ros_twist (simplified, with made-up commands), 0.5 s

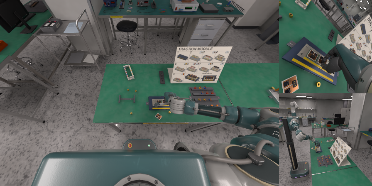R 409 -199 52, 3 -9 -100, 100 0 3, 0, tips 15 34 124, 16 56 125, 7 44 71, -10 41 63, -21 39 57. Base. Head 0 60. Camera 119 -5 690, 50 0 -87, 0 -100 0

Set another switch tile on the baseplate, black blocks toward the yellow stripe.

twist: {linear: {x: 0.004, y: -0.001, z: -0.019}, angular: {x: -0.01, y: 0.00, z: 0.00}}
gripper: {position: 0.000}
thumb: {thumb_x: 0.000, thumb_y: 0.000, thumb_z: 0.000}
index: {index_x: 0.000, index_y: 0.000, index_z: 0.000}
middle: {middle_x: 0.000, middle_y: 0.000, middle_z: 0.000}
ring: {ring_x: 0.000, ring_y: 0.000, ring_z: 0.000}
little: {little_x: 0.000, little_y: 0.000, little_z: 0.000}
cmd_vel: {linear: {x: 0.000, y: 0.000}, angular: {z: 0.000}}
head: {pan: 0.00, tilt: 0.00}
